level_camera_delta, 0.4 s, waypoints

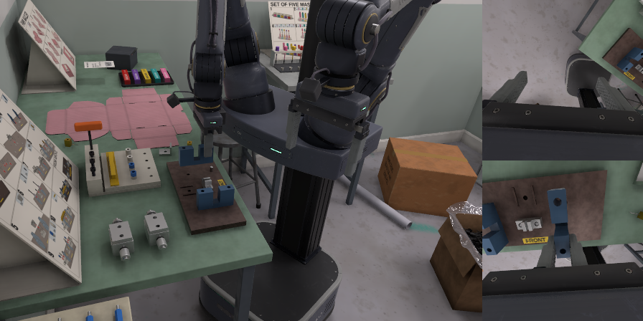R -53 540 924, 0 100 -1, -34 1 94, 20. L 163 346 602, 0 100 0, -75 0 66, 110. Base. Camera 633, 4 52 85, 100 -7 0

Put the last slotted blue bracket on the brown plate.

R509514512500500500480 L500500499500500500500 B500500500
